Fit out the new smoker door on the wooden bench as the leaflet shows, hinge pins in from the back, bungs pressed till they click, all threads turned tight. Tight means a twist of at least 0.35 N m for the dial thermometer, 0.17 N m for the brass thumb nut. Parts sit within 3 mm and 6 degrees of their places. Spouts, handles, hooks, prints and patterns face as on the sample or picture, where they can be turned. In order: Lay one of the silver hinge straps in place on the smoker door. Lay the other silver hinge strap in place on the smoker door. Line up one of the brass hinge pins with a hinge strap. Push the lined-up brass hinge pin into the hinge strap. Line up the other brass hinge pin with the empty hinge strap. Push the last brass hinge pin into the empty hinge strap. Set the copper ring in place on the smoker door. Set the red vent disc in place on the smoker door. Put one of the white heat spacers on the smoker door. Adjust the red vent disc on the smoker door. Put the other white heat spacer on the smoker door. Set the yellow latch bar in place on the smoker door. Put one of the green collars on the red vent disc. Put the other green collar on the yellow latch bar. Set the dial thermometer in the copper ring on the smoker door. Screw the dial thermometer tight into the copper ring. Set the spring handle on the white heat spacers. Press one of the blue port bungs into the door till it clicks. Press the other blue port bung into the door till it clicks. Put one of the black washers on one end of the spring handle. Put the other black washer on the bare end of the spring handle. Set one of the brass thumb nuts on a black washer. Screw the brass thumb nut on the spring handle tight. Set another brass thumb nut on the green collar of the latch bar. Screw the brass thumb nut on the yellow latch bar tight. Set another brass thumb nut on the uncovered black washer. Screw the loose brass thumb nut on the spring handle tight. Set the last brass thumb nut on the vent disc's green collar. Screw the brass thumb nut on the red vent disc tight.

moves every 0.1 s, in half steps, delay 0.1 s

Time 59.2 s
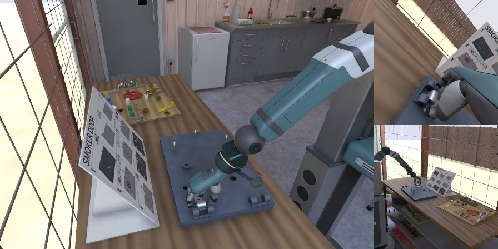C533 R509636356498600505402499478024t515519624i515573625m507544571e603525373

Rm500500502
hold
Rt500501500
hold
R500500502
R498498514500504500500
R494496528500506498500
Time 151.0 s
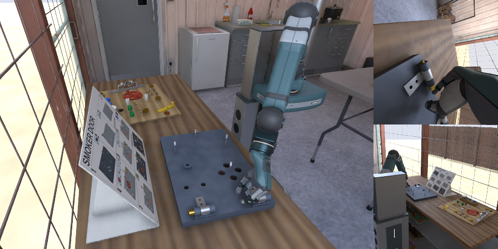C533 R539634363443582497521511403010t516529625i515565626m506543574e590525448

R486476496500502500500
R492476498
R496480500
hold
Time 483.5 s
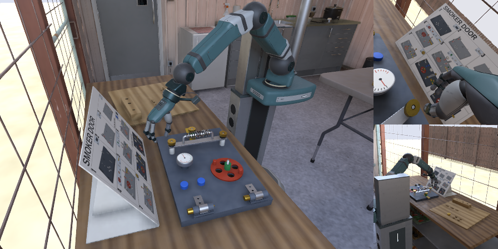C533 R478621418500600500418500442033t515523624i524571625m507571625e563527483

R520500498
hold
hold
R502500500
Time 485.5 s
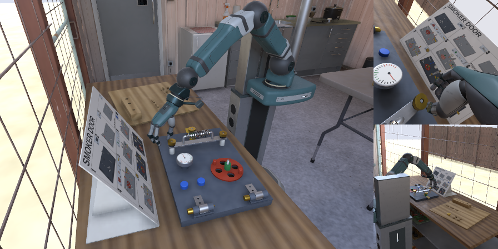C533 R480625419500600500419499442025t511531622i524571625m507571625e564526483

R533502455502492498500t507488503
R507502448500494498500t511490502
R479504454t512495501
R460502477500502500500t509499500
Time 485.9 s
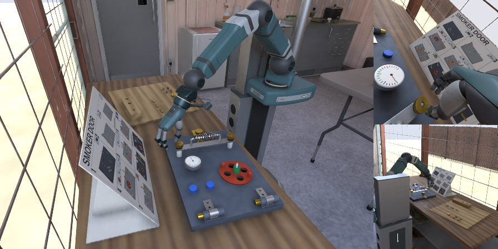C533 R484625411500600500422500437038t514518625i524571625m507571625e564529478

R452500503500506500500t504502500
R460498527500508500500t498504500
R477498544500508502500t496504499
R489492542500506502500t496503499
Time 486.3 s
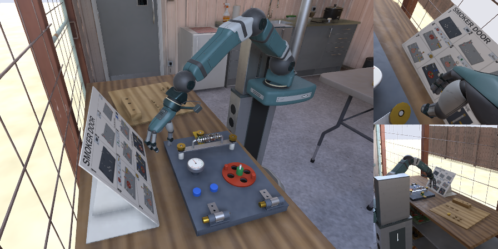C533 R476625412501600501419501441035t518520625i524571625m507571625e560532480

R492478528500504500500
R518476514t499501500
R562484505500496500500
R572494501500492502500
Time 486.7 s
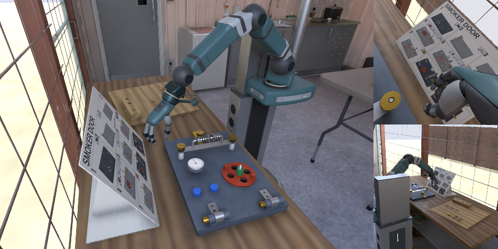C533 R478621418501600500418500442033t515523624i524571625m507571625e564526483

R540498499
hold
hold
hold
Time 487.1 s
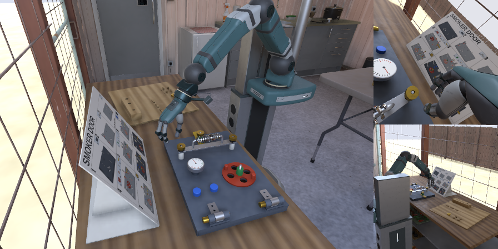C533 R485621418500600500420500440033t515523624i524571625m507571625e567523484

hold
R510498492500498498500
R522496482500496500500
R532496475500494500500
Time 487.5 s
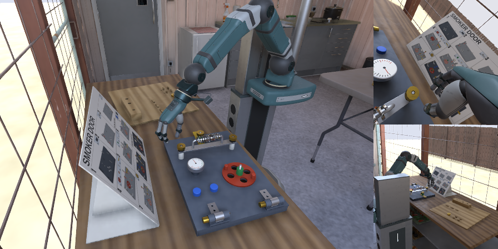C533 R487621417500600500421500439033t515523624i524571625m507571625e568522483

R534498473500492500500
R528502476500494500500
R522504482500496500500
hold
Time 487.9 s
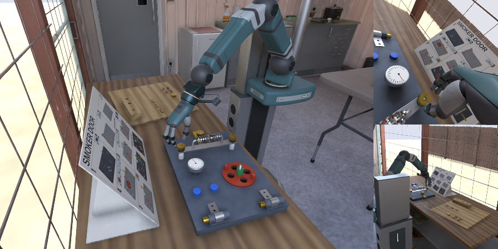C533 R493620412500600500423500436033t515523624i524571625m507571625e570522482

hold
hold
R502516498
R502530496500498500500
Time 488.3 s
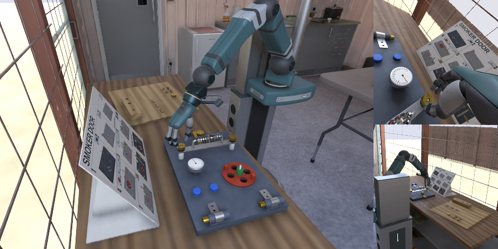C533 R494621411500600500424500435033t515523624i524571625m507571625e571522481

R504522476500496500500
R503506454500494500500
R487500452
R467502463
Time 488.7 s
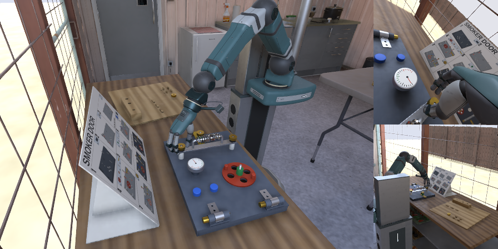C533 R495625406500600500426500433035t515521625i524571625m507571625e569525478

R456500487500504500500t499502500
R456498513500506500500
R467498533500508502500
R481498546500508500500
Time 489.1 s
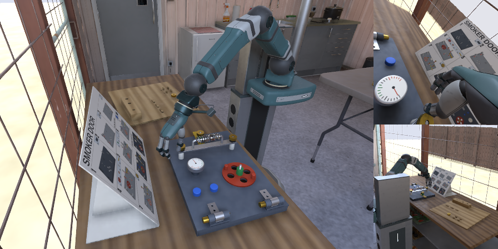C533 R485625404500600500424501435032t515523624i524571625m507571625e564531476

R487486538500506500500t500499500
R498476522
R538480511500496500500
R574490505500492500500
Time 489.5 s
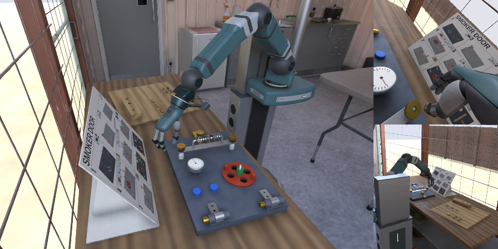C533 R484622410500600500422500438032t515523624i524571625m507571625e565528479

R558494503
R522498502
hold
hold
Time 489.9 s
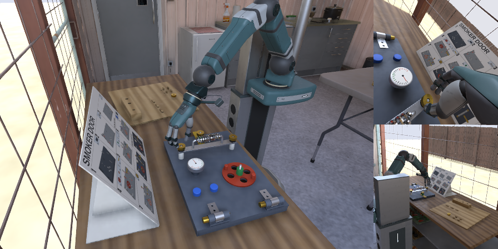C533 R494621411500600500424500435033t515523624i524571625m507571625e571522481

hold
hold
R504510498512470518500
R510520496525440538500t500501500i500499500
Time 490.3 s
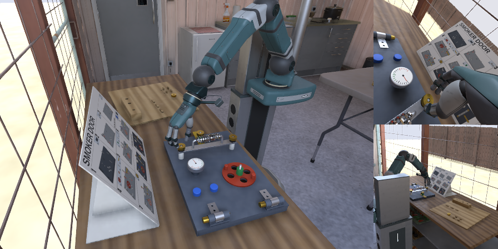C533 R494621411500600500424500435033t515523624i524571625m507571625e571522481

R512522496529432545500t500505499i500497499m500498499
R510522498527438542500t500505500i500495500m500496500
R506514500518462526500t500499500i500495500
Rt500499500m500497501
